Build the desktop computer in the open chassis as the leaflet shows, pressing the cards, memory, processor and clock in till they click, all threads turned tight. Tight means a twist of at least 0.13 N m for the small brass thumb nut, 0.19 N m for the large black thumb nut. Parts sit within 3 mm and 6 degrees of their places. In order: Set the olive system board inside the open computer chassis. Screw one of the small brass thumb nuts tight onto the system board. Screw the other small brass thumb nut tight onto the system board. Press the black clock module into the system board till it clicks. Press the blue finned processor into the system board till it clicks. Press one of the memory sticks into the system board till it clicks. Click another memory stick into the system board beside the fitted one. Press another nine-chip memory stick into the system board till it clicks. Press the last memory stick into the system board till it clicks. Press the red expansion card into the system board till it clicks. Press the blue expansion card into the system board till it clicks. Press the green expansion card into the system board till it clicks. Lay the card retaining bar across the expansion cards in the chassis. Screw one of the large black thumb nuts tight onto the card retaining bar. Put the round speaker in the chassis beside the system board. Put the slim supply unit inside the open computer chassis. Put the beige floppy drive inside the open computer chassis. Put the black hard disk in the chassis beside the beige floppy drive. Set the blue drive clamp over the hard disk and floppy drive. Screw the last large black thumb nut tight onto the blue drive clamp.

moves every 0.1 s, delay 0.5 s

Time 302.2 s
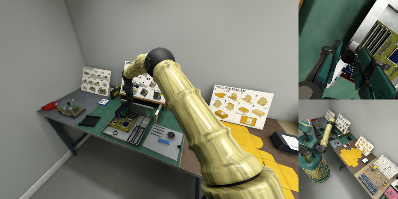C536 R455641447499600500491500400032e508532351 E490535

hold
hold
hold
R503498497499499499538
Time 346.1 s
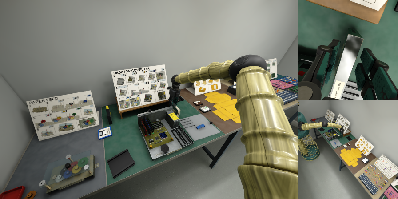C536 R552654452500600500592500539040e596539355 E490535

hold
R500499500500500500460
R500500500
hold
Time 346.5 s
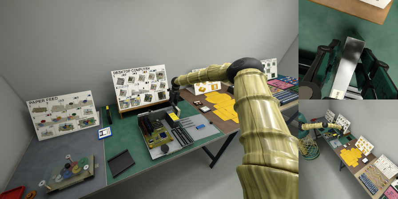C536 R553659452500600500592500539040e596542356 E490535

hold
hold
hold
hold
hold
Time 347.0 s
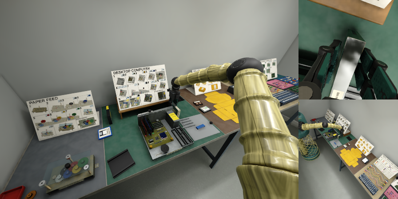C536 R553659452500600500592500539028e596542356 E490535

R499495500
R499488500
R499477499
R499467499
R499455499e505480491
R499447498e506476488
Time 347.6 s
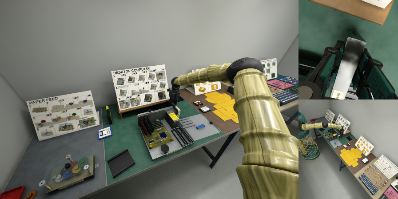C536 R553659452500600500592500539025e596542356 E490535

R499442492e508470484
R498442482e511467480
R497452466e518464473
R496466451e523465469
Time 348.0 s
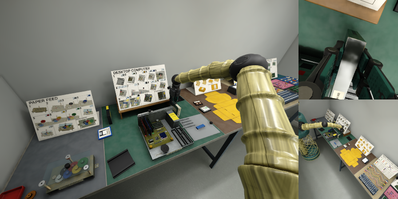C536 R552651452500600501592500539025e596537354 E490535

R495480442e525469467
R495489438499499499500e524474468
R495494437e523477468
R495493437e522479468
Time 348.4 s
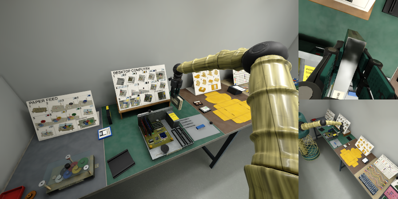C536 R552628448500600501592500539025e601524347 E490535

R494493436e521481468
R494494436e519483469
R494495440e516485471
R495498447e514488475
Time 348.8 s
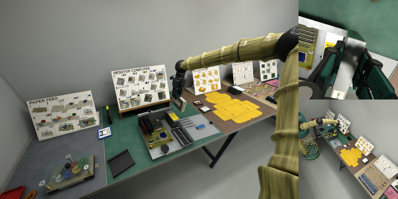C536 R551618425500600502592499539025e612510333 E490535

R497510462
R498523478
R498532491498499500500
R499535498e495512517
